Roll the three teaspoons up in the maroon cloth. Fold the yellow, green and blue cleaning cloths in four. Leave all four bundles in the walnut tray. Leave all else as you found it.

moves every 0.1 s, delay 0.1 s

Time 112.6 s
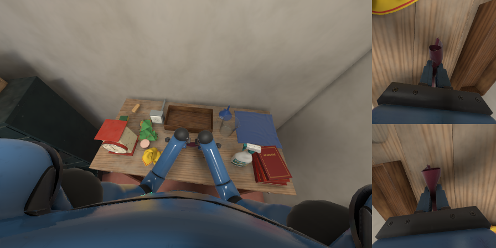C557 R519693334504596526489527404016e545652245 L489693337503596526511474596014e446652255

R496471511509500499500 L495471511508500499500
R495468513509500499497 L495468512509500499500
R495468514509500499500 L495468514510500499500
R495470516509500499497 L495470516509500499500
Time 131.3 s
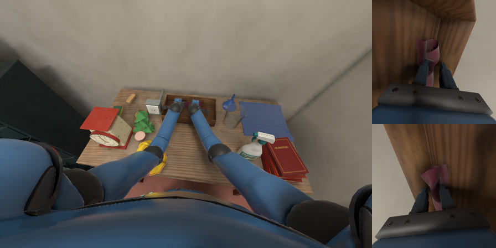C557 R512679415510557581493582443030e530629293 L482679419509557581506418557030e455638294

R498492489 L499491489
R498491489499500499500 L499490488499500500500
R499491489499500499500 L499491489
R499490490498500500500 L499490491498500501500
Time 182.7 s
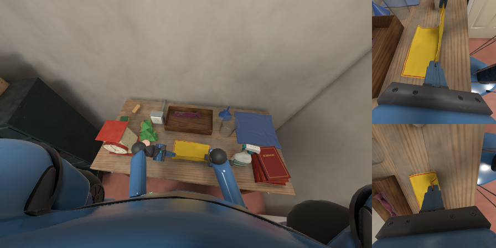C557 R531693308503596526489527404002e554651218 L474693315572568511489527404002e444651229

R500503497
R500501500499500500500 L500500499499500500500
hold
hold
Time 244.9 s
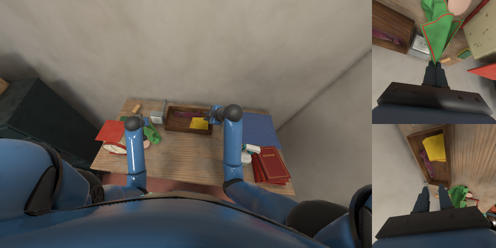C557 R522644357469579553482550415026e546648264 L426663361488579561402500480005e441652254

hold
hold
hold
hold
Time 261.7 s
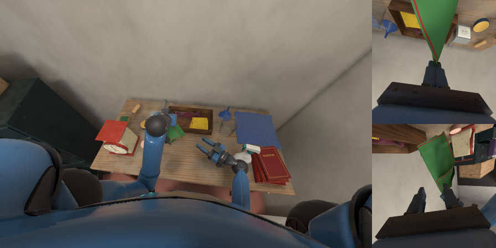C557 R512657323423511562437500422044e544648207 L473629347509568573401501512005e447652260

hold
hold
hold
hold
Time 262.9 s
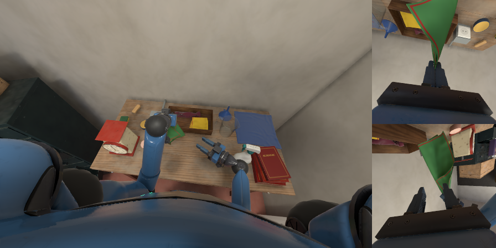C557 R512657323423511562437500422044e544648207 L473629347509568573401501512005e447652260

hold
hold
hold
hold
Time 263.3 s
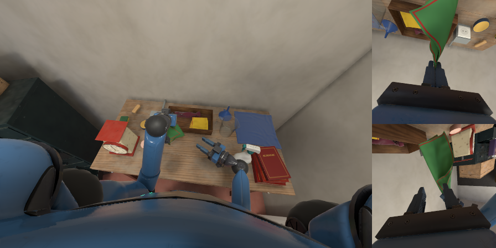C557 R512657323423511562437500422044e544648207 L473629347509568573401500512005e447652260

hold
hold
hold
hold
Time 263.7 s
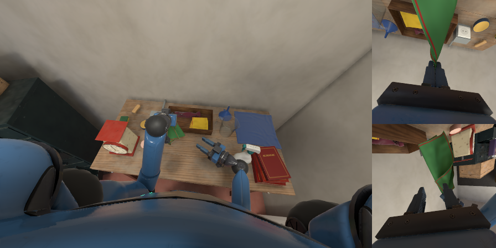C557 R512657323423511562437500422044e544648207 L473629347509568573401501512005e447652260

hold
hold
hold
hold
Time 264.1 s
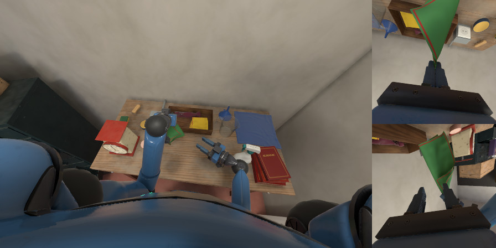C557 R512657323423511562437500422044e544648207 L473629347509568573401501512005e447652260

hold
hold
hold
hold
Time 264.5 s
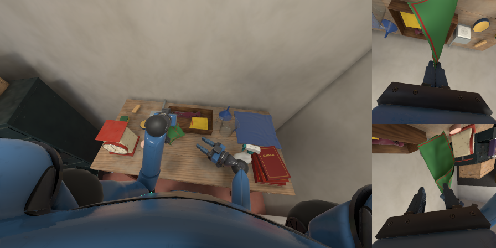C557 R512657323423511562437500422044e544648207 L473629347509568573401501512005e447652260

hold
hold
hold
hold
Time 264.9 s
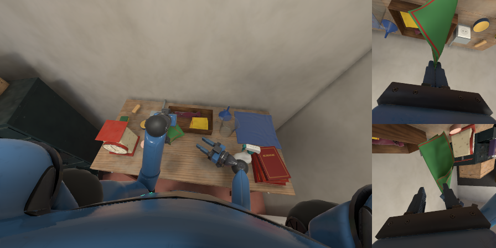C557 R512657323423511562437500422044e544648207 L473629347509568573401501512005e447652260

hold
hold
hold
hold
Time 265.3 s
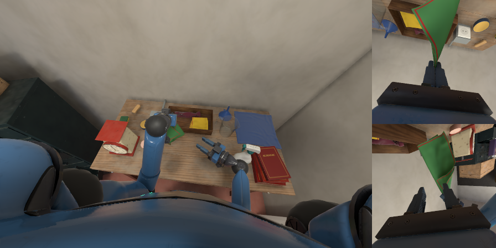C557 R512657323423511562437500422044e544648207 L473629347509568573401501512005e447652260

hold
hold
hold
hold
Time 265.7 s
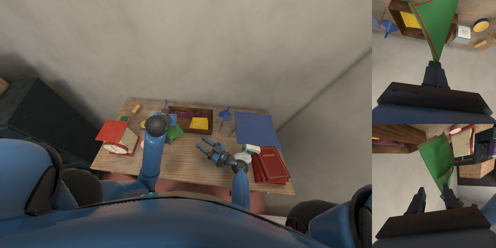C557 R512657323423511562437500422044e544648207 L473629347509568573401501512005e447652260

hold
hold
hold
R497498501500498500506
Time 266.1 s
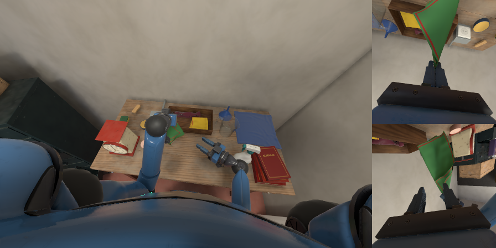C557 R512657323423511562437500422044e544648207 L473629347509568573401501512005e447652260

R493496502499496500500
R488492503499492499500
R484488505499489498500
R481487506499487498500
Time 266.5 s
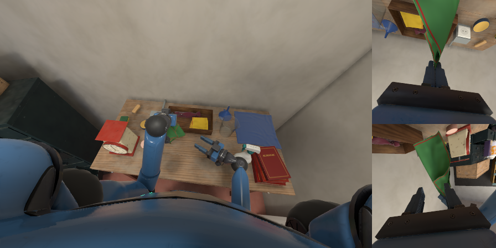C557 R508655324417512555445500417050e546650214 L473629347509568573401500512005e447652260

R480488506499488499500
R479492506499489499500
R479495506499490498500
R478497506500491498500
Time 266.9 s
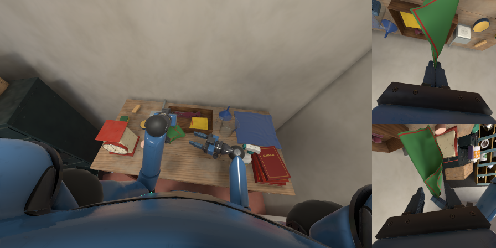C557 R499650326409515539461500408050e548652226 L473629347509568573401500512005e447652260

R479499506500492498500
R484500505499494499500
R491500503499497499500
R496499501
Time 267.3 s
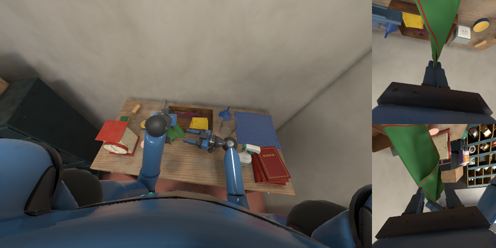C557 R491650329406517529470500404050e549653233 L473629347509568573401501512005e447652260

hold
R500500499
hold
hold
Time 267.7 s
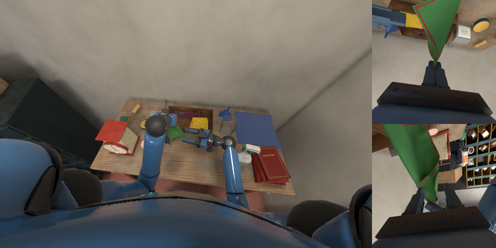C557 R490650329406518529471500404050e549653233 L473629347509568573401501512005e447652260

hold
hold
hold
hold
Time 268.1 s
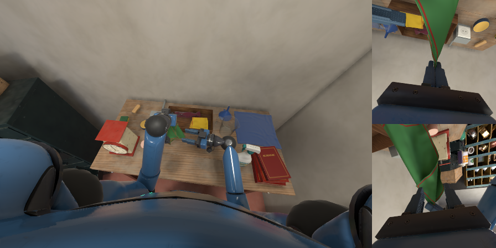C557 R490650329406518529471500404050e549653233 L473629347509568573401501512005e447652260

hold
hold
hold
hold
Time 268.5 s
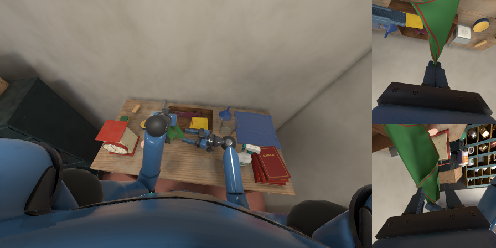C557 R490650329406518529471500404050e549653233 L473629347509568573401500512005e447652260

hold
hold
hold
hold
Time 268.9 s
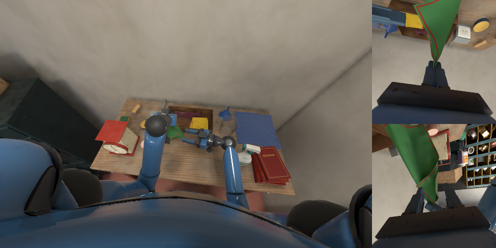C557 R490650329406518529471500404050e549653233 L473629347509568573401501512005e447652260

hold
hold
hold
hold
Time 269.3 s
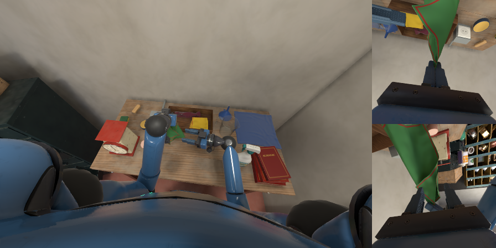C557 R490650329406518529471500404050e549653233 L473629347509568573401501512005e447652260

hold
hold
hold
hold
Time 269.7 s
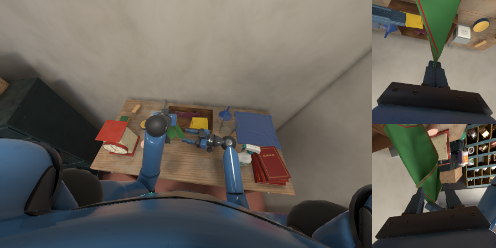C557 R490650329406518529471500404050e549653233 L473629347509568573401500512005e447652260

hold
hold
hold
hold
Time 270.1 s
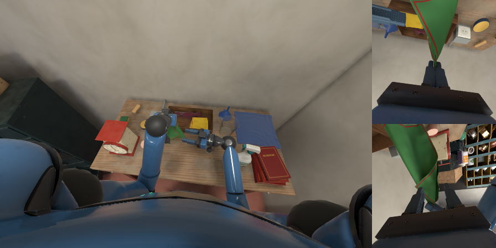C557 R490650329406518529471500404050e549653233 L473629347509568573401500512005e447652260

hold
hold
hold
hold
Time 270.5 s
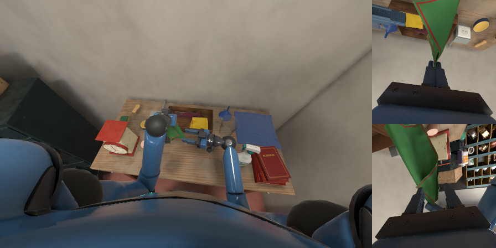C557 R490650329406518529471500404050e549653233 L473629347509568573401501512005e447652260

hold
hold
hold
hold
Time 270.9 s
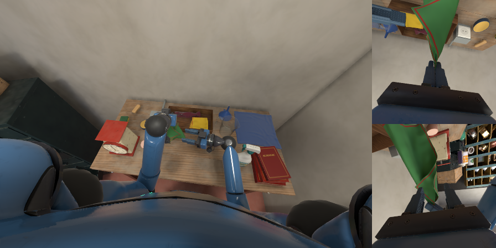C557 R490650329406518529471500404050e549653233 L473629347509568573401501512005e447652260

hold
hold
hold
hold
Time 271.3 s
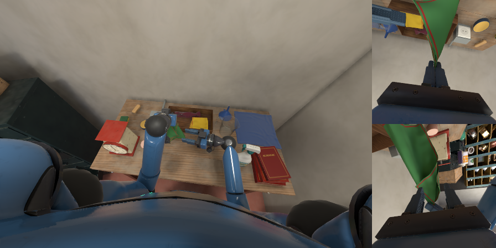C557 R490650329406518529471500404050e549653233 L473629347509568573401501512005e447652260

hold
hold
hold
hold
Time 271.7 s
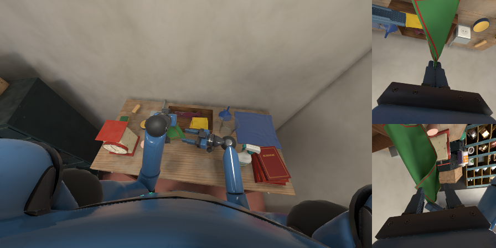C557 R490650329406518529471500404050e549653233 L473629347509568573401501512005e447652260

hold
hold
hold
hold
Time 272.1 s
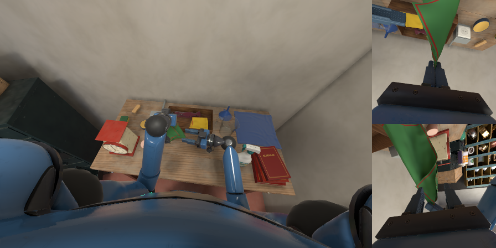C557 R490650329406518529471500404050e549653233 L473629347509568573401500512005e447652260

hold
hold
hold
hold
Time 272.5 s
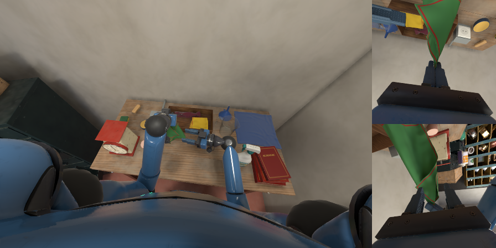C557 R490650329406518529471500404050e549653233 L473629347509568573401501512005e447652260

hold
hold
hold
hold
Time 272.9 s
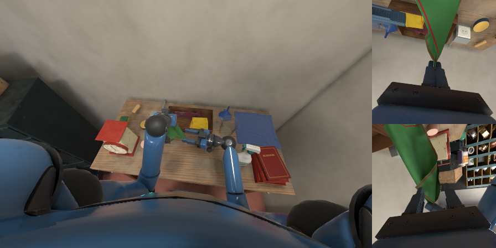C557 R490650329406518529471500404050e549653233 L473629347509568573401501512005e447652260

hold
hold
hold
hold
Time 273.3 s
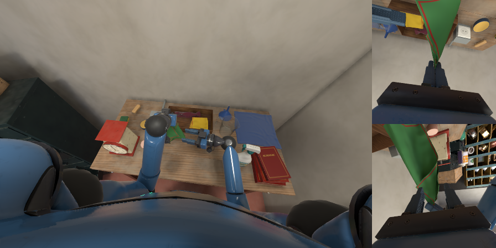C557 R490650329406518529471500404050e549653233 L473629347509568573401501512005e447652260

hold
hold
hold
hold
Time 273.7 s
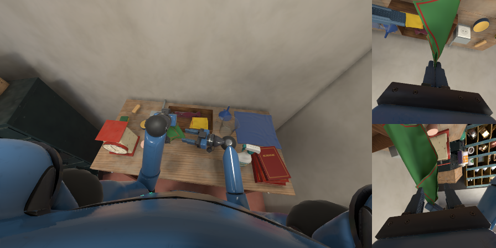C557 R490650329406518529471500404050e549653233 L473629347509568573401501512005e447652260

hold
hold
hold
hold
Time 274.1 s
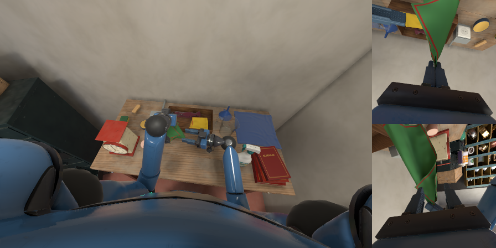C557 R490650329406518529471500404050e549653233 L473629347509568573401501512005e447652260

hold
hold
hold
hold
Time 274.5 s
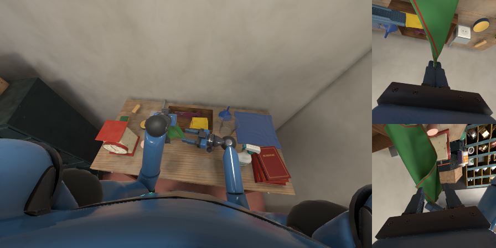C557 R490650329406518529471500404050e549653233 L473629347509568573401501512005e447652260

hold
hold
hold
hold
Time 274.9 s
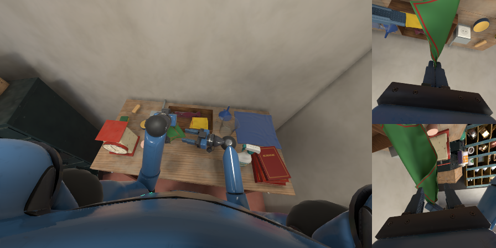C557 R490650329406518529471500404050e549653233 L473629347509568573401501512005e447652260

hold
hold
hold
hold
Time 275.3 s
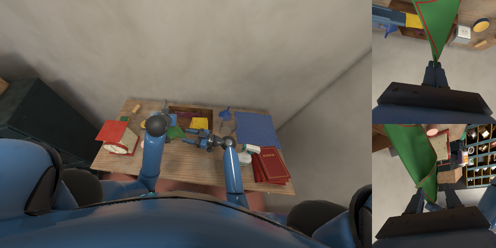C557 R490650329406518529471500404050e549653233 L473629347509568573401501512005e447652260

hold
hold
hold
hold
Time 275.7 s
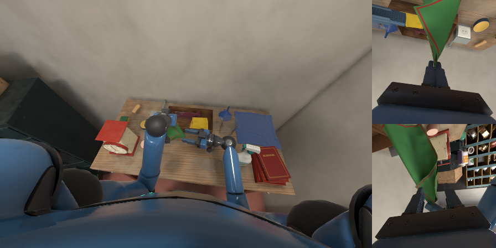C557 R490650329406518529471500404050e549653233 L473629347509568573401501512005e447652260

hold
hold
hold
hold
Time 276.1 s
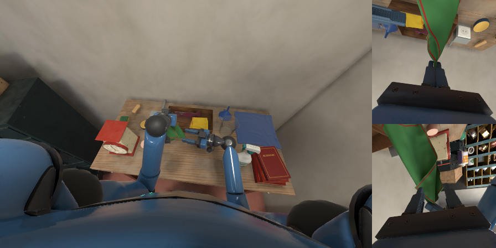C557 R490650329406518529471500404050e549653233 L473629347509568573401501512005e447652260

hold
hold
hold
hold
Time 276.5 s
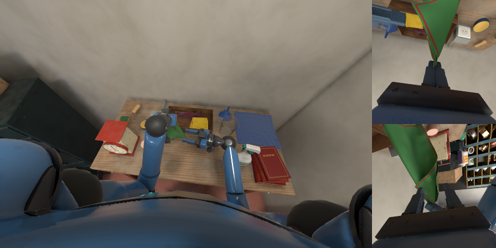C557 R490650329406518529471500404050e549653233 L473629347509568573401500512005e447652260

hold
hold
hold
hold
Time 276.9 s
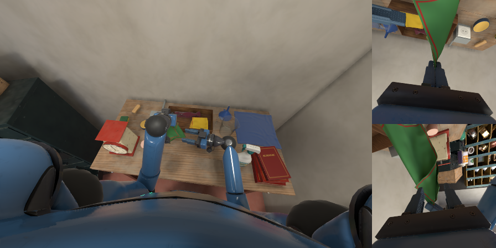C557 R490650329406518529471500404050e549653233 L473629347509568573401501512005e447652260

hold
R498499500500500500508
R496499499
R492499499500502500500
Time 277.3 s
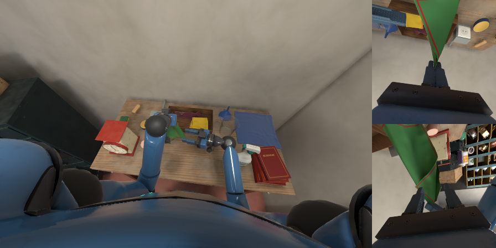C557 R489650329406518529471500404050e549653233 L473629347509568573401500512005e447652260

R489499499500504500500
R488499499500504500500
R488500500500504500500
R488501502500504500500
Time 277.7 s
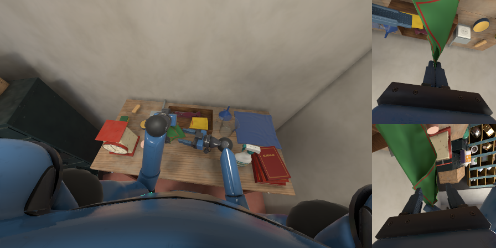C557 R485650329408518534466500406058e549653231 L473629347509568573401500512005e447652260

R489502504501503500500
R492501503501502500500
R495501502500502500500
hold
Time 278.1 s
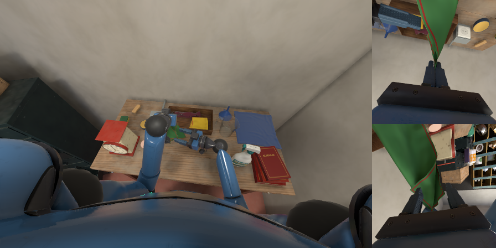C557 R480650330409517538462501408058e549653230 L473629347509568573401501512005e447652260

R499500500
hold
hold
hold
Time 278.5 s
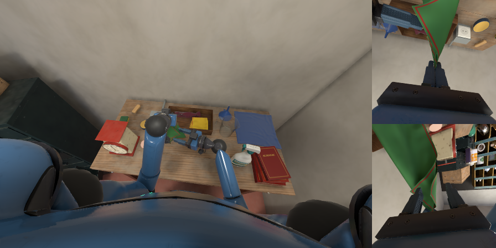C557 R480650330409517538461500408058e549653231 L473629347509568573401501512005e447652260

R500500500500500500460
R500499500500500500460
R500499500500500500460
hold
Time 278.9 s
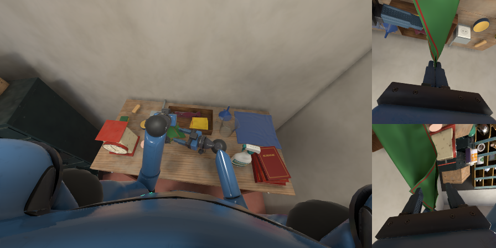C557 R480650330409517538461500408058e549653231 L473629347509568573401501512005e447652260

R500500500500500500460
R500500500500500500460
hold
hold
